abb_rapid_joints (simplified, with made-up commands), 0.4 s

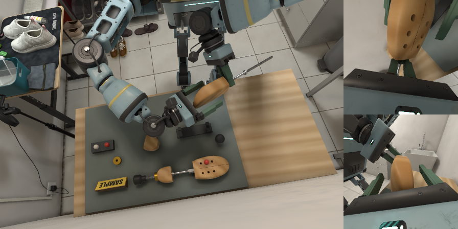R joints 123 32 -105 79 8 73 59, 501 -30 183, -48 88 -1, 84 46 28, 96. L joints 158 2 -109 118 -100 98 -132, 465 40 182, 69 37 -62, -55 -29 -78, 15. Torso joints 332. Base. Camera 793 -101 787, -35 -8 -93, 4 99 -10
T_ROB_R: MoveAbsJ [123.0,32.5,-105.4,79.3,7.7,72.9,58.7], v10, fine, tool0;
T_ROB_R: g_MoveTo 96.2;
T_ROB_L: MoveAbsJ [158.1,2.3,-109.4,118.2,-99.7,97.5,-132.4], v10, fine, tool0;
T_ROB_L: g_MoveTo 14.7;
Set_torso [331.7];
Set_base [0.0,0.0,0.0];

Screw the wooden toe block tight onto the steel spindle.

T_ROB_R: MoveAbsJ [115.0,33.8,-92.3,79.8,-2.9,71.9,15.1], v150, fine, tool0;
T_ROB_L: MoveAbsJ [158.2,2.3,-109.4,118.3,-99.7,97.6,-132.2], v10, fine, tool0;
T_ROB_L: g_MoveTo 0.0;
Set_base [-0.1,0.1,0.0];
